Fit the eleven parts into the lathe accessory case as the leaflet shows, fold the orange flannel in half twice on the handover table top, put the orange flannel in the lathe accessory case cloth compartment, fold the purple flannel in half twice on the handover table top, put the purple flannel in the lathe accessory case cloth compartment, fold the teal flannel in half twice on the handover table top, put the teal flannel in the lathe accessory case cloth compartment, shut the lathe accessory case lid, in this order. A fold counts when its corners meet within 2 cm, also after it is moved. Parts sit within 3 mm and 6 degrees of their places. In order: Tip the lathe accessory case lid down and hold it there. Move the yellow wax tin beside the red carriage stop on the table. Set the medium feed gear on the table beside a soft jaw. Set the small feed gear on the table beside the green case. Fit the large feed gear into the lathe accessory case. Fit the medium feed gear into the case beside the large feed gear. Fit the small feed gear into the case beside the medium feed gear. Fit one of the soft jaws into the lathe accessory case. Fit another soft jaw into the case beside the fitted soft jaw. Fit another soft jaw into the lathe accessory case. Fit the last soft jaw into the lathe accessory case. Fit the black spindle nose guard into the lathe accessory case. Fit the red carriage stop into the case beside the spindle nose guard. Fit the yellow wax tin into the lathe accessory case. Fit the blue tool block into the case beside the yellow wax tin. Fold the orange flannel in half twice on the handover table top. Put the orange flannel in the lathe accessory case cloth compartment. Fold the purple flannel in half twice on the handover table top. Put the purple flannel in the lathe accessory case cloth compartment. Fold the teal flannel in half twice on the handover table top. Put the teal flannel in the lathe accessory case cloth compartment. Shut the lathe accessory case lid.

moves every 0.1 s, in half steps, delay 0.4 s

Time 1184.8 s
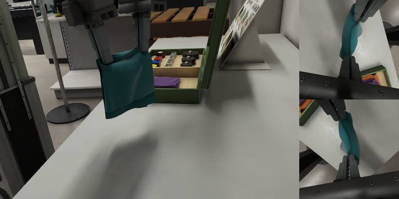C524 R473536381516599503570491429004e459443324 L491536398493598481430509571003e528446459

hold
hold
hold
hold
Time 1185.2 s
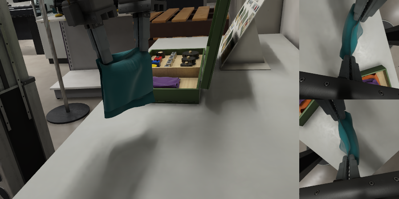C524 R473536381516599503570491429004e459443324 L491536398493598481430509571003e528446459

hold
hold
hold
hold
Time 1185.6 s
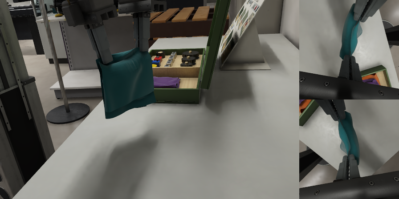C524 R473536381516599503570491429004e459443324 L491536398493598481430509571003e528446459

hold
hold
hold
hold
